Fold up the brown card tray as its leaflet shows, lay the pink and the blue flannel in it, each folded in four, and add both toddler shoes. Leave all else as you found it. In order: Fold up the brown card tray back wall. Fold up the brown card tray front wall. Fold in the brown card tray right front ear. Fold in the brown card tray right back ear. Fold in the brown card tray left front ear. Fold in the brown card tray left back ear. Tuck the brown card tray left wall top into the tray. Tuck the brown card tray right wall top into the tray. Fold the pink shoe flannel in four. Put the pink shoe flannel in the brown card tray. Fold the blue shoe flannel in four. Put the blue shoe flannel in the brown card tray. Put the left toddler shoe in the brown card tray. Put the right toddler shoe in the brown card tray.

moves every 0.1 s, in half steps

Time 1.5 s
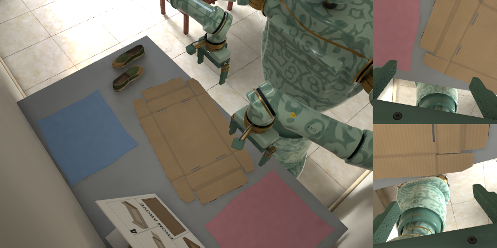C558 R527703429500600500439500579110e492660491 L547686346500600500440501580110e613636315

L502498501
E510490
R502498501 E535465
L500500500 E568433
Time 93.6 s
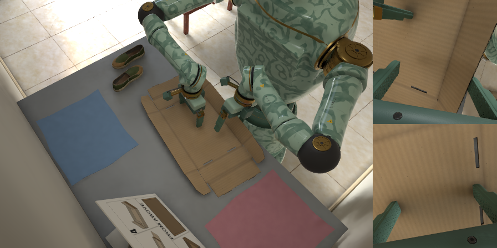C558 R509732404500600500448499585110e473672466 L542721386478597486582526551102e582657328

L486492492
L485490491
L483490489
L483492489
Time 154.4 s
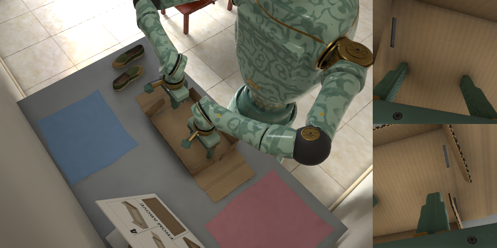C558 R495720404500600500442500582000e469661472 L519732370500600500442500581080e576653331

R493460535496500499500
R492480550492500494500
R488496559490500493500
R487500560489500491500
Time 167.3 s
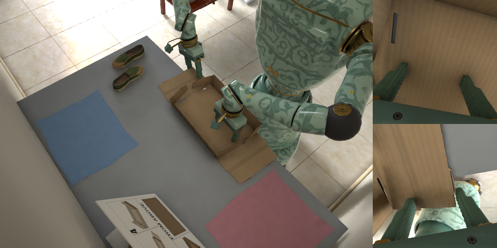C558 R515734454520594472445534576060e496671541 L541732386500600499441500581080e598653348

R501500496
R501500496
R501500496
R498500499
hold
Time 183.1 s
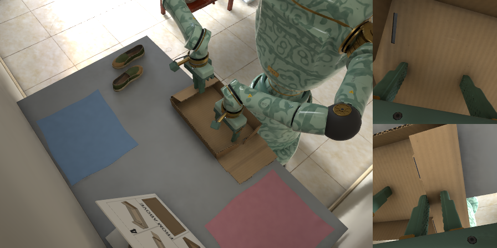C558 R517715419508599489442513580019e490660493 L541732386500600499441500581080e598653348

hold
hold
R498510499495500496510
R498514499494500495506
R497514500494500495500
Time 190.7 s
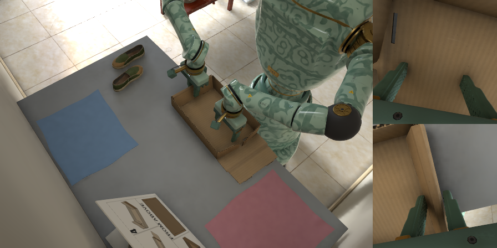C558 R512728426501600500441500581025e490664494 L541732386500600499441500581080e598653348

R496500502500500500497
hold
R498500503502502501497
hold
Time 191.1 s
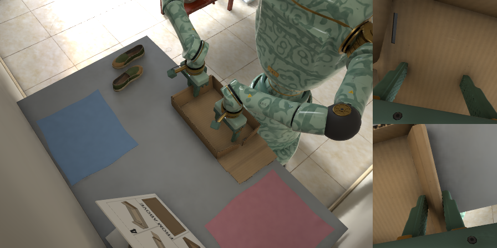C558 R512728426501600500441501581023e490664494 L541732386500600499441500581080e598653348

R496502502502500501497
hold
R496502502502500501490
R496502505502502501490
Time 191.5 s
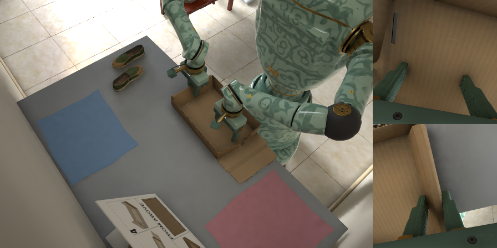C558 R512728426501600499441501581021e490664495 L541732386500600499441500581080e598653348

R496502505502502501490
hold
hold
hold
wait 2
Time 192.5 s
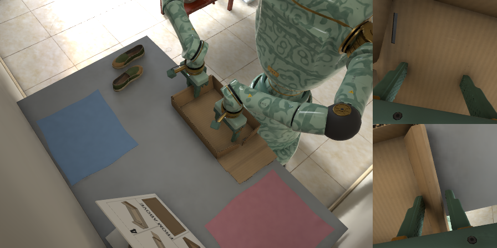C558 R512729426501600500441501581032e490664495 L541732386500600499441500581080e598653348

R501514498
R500514500
R497510500
R497508500
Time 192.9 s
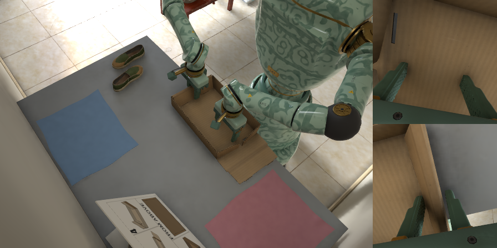C558 R512731426501600500441500581032e491665494 L541732386500600499441500581080e598653348

hold
hold
hold
R497502500500500500468
R496502502
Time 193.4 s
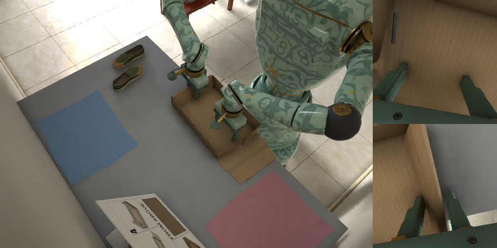C558 R512731425501600500441501581027e491665494 L540731386500600500441500581079e598653348

R495500504502502501500
R496500505
R495500504
hold
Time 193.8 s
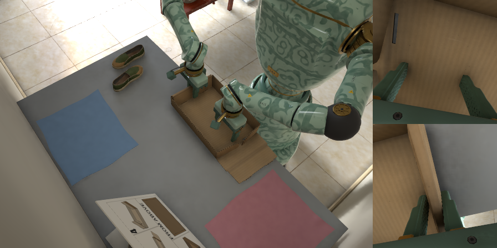C558 R512731426501600499441502581019e490665495 L540732386500600499441500581079e598653348

hold
hold
hold
hold
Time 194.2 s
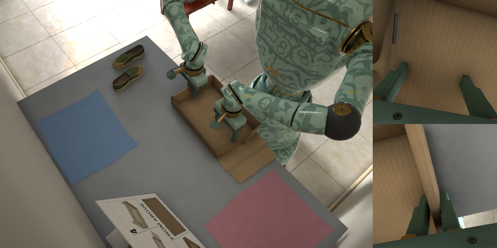C558 R511731426501600499441501581016e490665495 L540732386500600499441500581079e598653348

hold
hold
hold
hold
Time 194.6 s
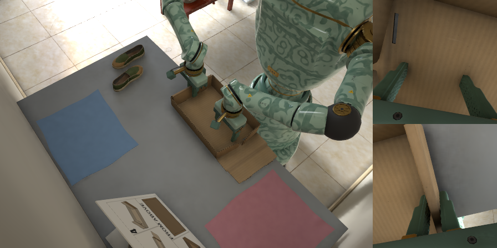C558 R511731426501600499441501581015e490665495 L540732386500600499441500581079e598653348

hold
L501520498
L501524498
L501526498
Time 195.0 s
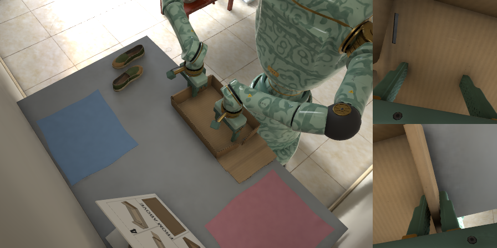C558 R511731427501600499441501581014e490665495 L540732386500600499441500581079e598653348

hold
L501528498
hold
L501526498
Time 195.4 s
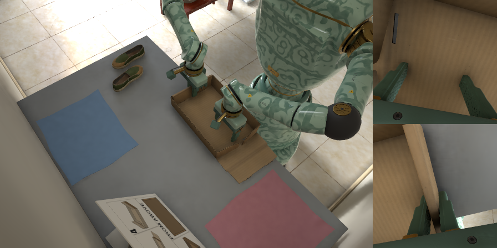C558 R511731427501600500442501581013e490665495 L540732386500600499441500581079e598654348

hold
hold
hold
hold
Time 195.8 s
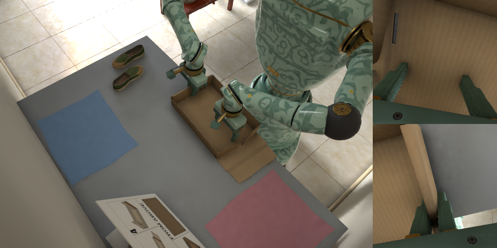C558 R511731427500600500442500581009e490665495 L540732386500600499441500581079e598654348

R501502496
R498502499
R495502504500500500500
R494502508
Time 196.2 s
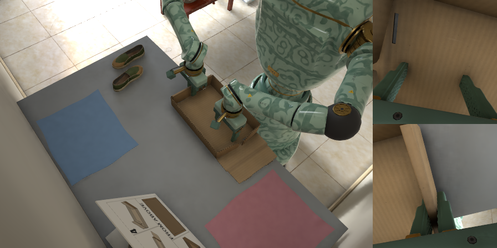C558 R511731427500600501442500581009e490665495 L540732386500600499441500581079e598653348

R491502511502500501500
R490502510
R491502508503500502500
L505526496
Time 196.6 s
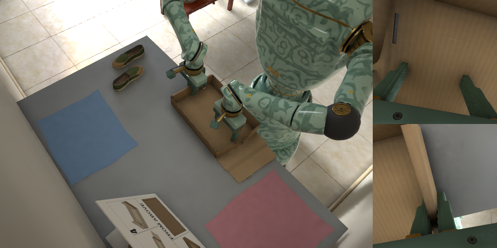C558 R511731428500600501441499581009e490664496 L540732387500600499441500581079e598653348

R491502508
hold
R492502507
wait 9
R494500505502502501506
R496500502500502500500
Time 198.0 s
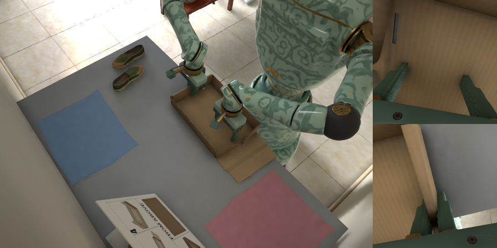C558 R511731428500600501441499581009e490664496 L540732387499600499441500581079e598653348

hold
R497502500
hold
R497504500
hold
R497506500
R497508500
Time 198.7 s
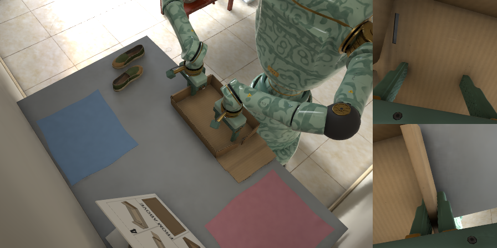C558 R511731428500600501442499581009e490664496 L540732387499600499441500581079e598653348

hold
hold
R497508500
hold
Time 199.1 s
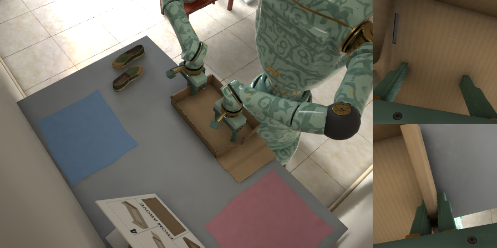C558 R511731428500600501442499581009e490664496 L540732387499600499441500581079e598653348

R497512500
R497516500
R497520500
R497520500500502500506
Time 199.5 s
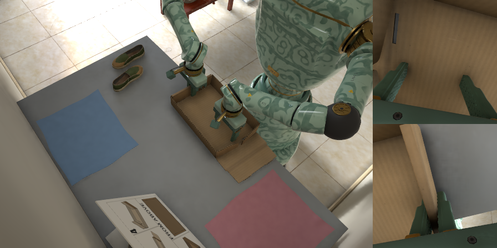C558 R510732428499600500441500581010e490665496 L540732387499600499441500581079e598654348

R497520500
hold
R497520500
R497522500
R497524500
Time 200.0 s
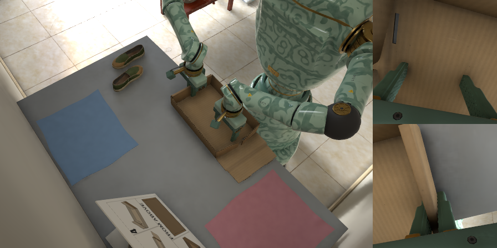C558 R510732428499600500442500581009e490665496 L540732387499600499441500581079e598654348

hold
R497522500
L504528495
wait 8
R499520502503500500490 L504518495
R499518502 L502510497
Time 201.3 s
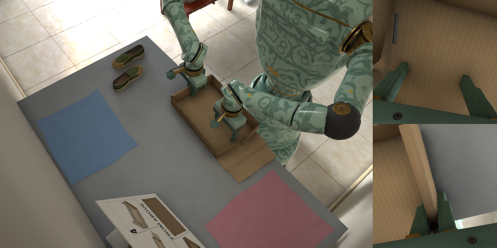C558 R510732428499600500442500581009e490665496 L540732387500600499441500581079e598654348

R499516502 L502502497
R499514502 L502490497
R499510502 L501470498500498500500
R499508502 L500454500
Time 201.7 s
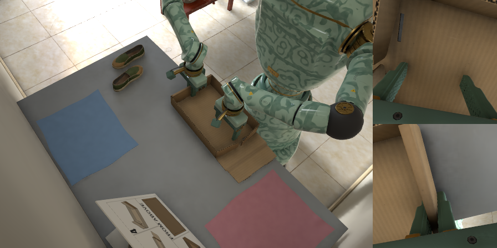C558 R510732428499600500442500581009e490665496 L541727386500600499441500581080e599651347

R499506502 L500448500501496498500
R499504502 L500448500
R500502503504500498500 L500450503501496498500
R500500503 L500452503
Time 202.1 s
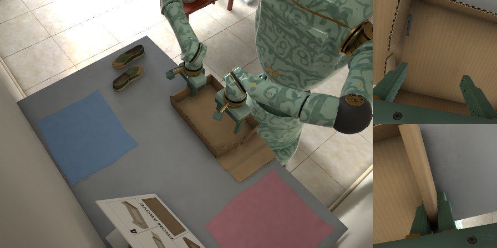C558 R510732427500600500441500581009e490665496 L541716386500600500438500579080e600644347

L502470501
hold
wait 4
L502500501
hold
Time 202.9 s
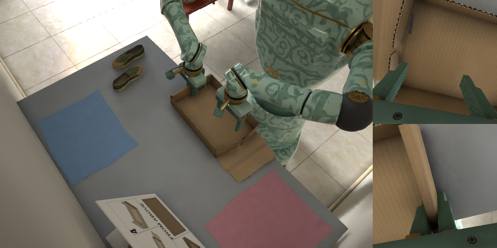C558 R510732428500600501442500581009e490665496 L541714387501600500438500579080e600641348

hold
hold
R497502508 L507502500502500501460
R492502514 L513502503503500502460
R487502520 L520502503506500505460
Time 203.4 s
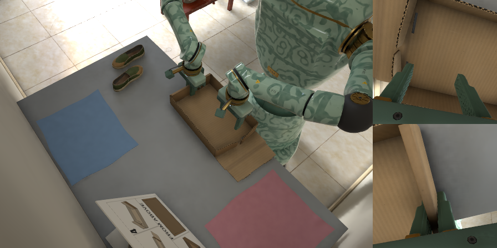C558 R509732429500600500441500581009e490665497 L542714387500600501439499579048e602642347

R482502527501500498500 L524502501508500506460
R481502528 L527502501510500507461
R481500528503498500500 L528502504510500507500
R481500528 L529502502510500507500
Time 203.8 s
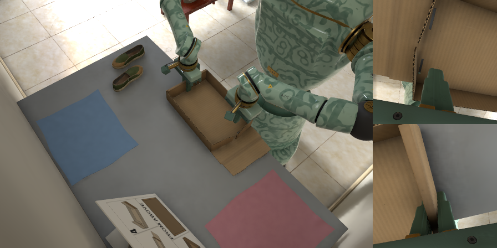C558 R505732434500600500441500581009e489664503 L548714387495600508439491579000e610644342

R480500530 L529502502510498507500
R480500530 L529502502510498507500
R481500528503498500500 L528502504510500507500
R479502527 L527506501510500507500
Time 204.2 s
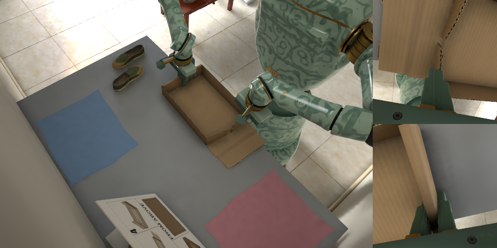C558 R501732440501600501440500580009e489663510 L553715387489598515439482577000e619647339

R479502527 L526510500510500507500
R481500528 L526512500510500507500
R480500530503498500500 L526514500510500507500
R481500528 L525514497508500506500
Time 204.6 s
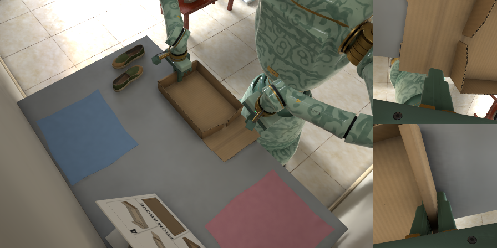C558 R497732446501600501439500579009e489662516 L559717387483596522440473575000e629651337

R481500528 L525514497508500506500
R481500528502500501500 L527514498510500507500
R482500527 L527514498510500507500
R483500522 L527514498510500507500
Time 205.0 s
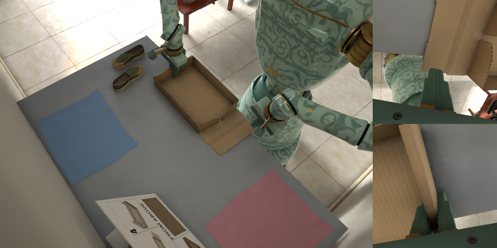C558 R493732452500600500439500579009e489661522 L564720386479594528442465573000e639656336

R488500516 L524516498510500507500
R494500508 L518518499506500505500
L514522498505500504500
L508520499
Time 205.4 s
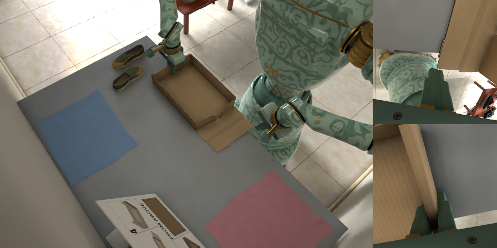C558 R491732454500600501439500579009e490661524 L568724386475591533444459572000e646659336

L503516500
L500508500
hold
L502500501
hold
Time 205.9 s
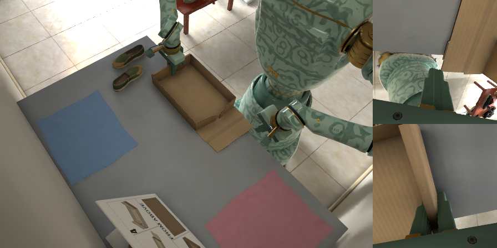C558 R491732454500600501439500579009e490661524 L569727386475591533444458571000e647660336

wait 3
R502498504 L500498500
hold
hold
R500500500501498498500
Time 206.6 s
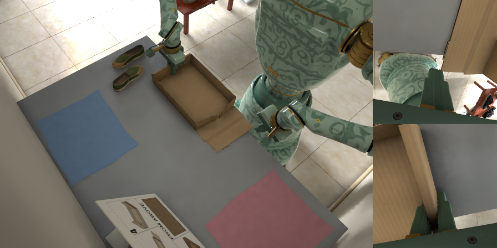C558 R491732454500600501439500579009e490661524 L568726386475591533444458571000e647660336

hold
R502500501502500501526
R502498501
R502494501500500500500
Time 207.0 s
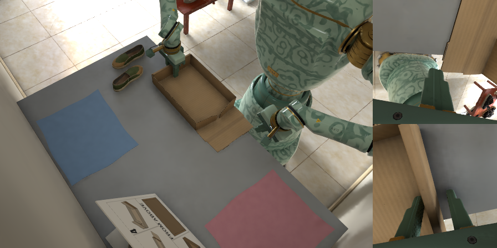C558 R491732454500600501439499579035e490661524 L568726386475591533444458571000e647660336

R500490500
R500478500
R502460501
R502460501
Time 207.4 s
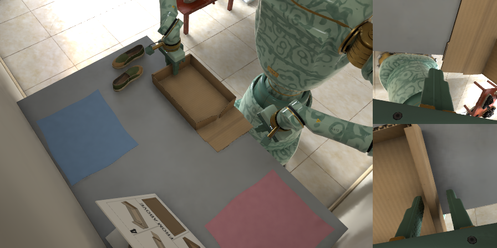C558 R491727454500600501438499579035e490658525 L568726386475591533444458571000e647660336

R502478501
hold
hold
R501486498500500500540 L502502501
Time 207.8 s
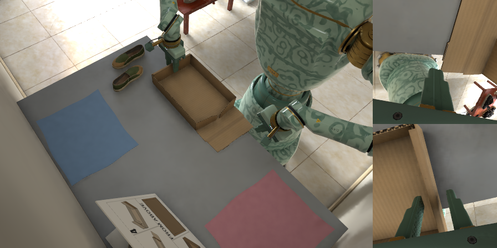C558 R491725454500600501438499579035e490657525 L568726386475591533444458571000e647660336

R502472497500500500540 L500506503
R506462492500500500528 L499510502
R512460484 L499512502
R522474469 L498514503
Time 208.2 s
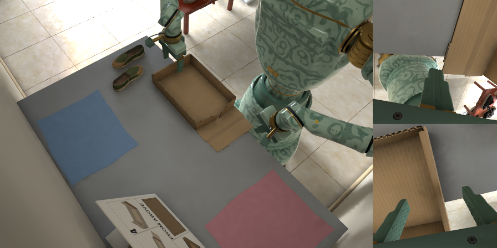C558 R492718452500600501439500579080e489654523 L568728386475591533444458571000e646661336

R530490455 L498516503
R533502450 L497516500
R535506451 L497514500500500500500
R527518465 L498512503
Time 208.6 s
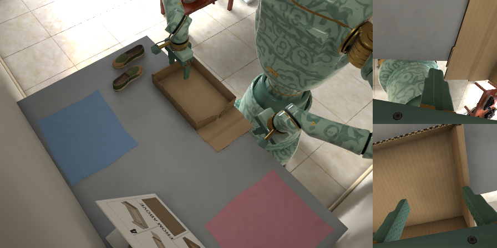C558 R499717442500600501439499579080e488654513 L567732386475591533444458571000e644663336

R517534478 L498514506
R509552489 L498514506
R504556495 L496512505
R501548498 L498510503
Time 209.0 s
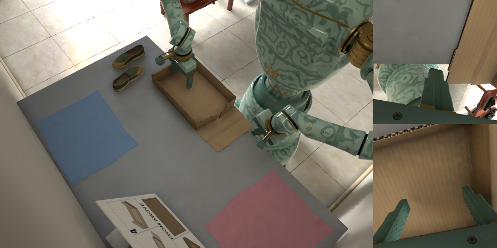C558 R501727439500600501439499579080e488659508 L567735388475591533444458571000e643664336

R500534500 L499508504
R502518501 L500504503
hold
hold
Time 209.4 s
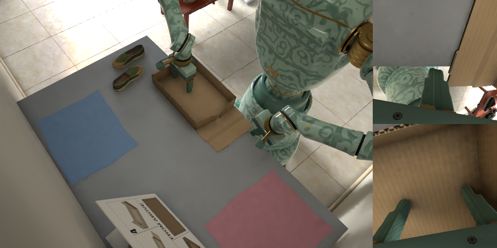C558 R501732439500600501438499579080e489662508 L567736388475591533444458571000e642665336

R500498500
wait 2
R500502500
R502508501
R502512501
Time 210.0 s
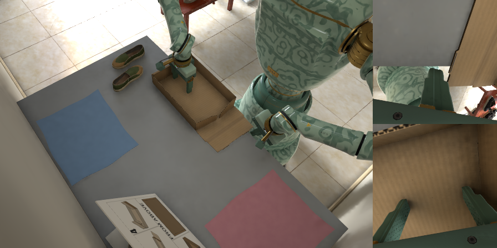C558 R501732439500600501438500579080e489662508 L567736388475591533444458571000e642665336

R502514501
R502518501
R502520501
R502522501
hold
R502524501
hold
R502522501
